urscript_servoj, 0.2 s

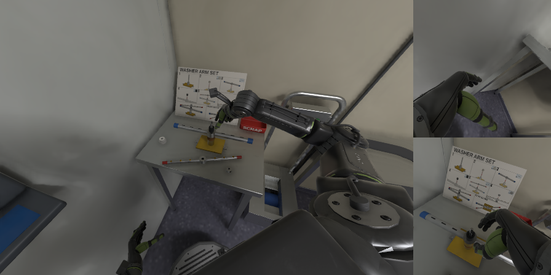R joints 54 62 -49 118 45 -80 92, 518 -283 1012, 23 33 -92, 80 -60 -1, 36, tips 15 22 124, 24 73 125, 6 72 125, -10 40 66, -21 39 60. L joints -32 12 -12 97 6 -1 83, 321 131 686, 51 -76 -41, -75 -63 23, 96, tips 15 12 123, 21 -106 124, 4 -106 125, -13 -107 122, -28 -104 102. Torso joints 444. Base. Head -24 45. Camera 94 -35 1415, 64 -29 -71, -41 -91 0
servoj([0.9402, 1.0872, -0.8532, 2.0575, 0.7769, -1.3988, 1.6025]) # right
rq_move(160) # right
set_thumb([0.015, 0.022, 0.124]) # right
set_index([0.024, 0.073, 0.125]) # right
set_middle([0.006, 0.072, 0.125]) # right
set_ring([-0.010, 0.040, 0.066]) # right
set_little([-0.021, 0.039, 0.060]) # right
servoj([-0.5531, 0.2066, -0.2141, 1.6848, 0.1092, -0.0139, 1.4547]) # left
rq_move(0) # left
set_thumb([0.015, 0.012, 0.123]) # left
set_index([0.021, -0.106, 0.124]) # left
set_middle([0.004, -0.106, 0.125]) # left
set_ring([-0.013, -0.107, 0.122]) # left
set_little([-0.028, -0.104, 0.102]) # left
set_torso([0.444])
set_base([0.000, 0.000, 0.0000])
set_head([-0.4266, 0.7923])

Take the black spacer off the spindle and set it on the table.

servoj([0.9387, 1.0714, -0.8502, 2.0308, 0.7653, -1.3793, 1.6036]) # right
rq_move(156) # right
set_thumb([0.015, 0.021, 0.124]) # right
set_middle([0.006, 0.072, 0.126]) # right
set_base([0.000, 0.000, 0.0001])
set_head([-0.4253, 0.7911])
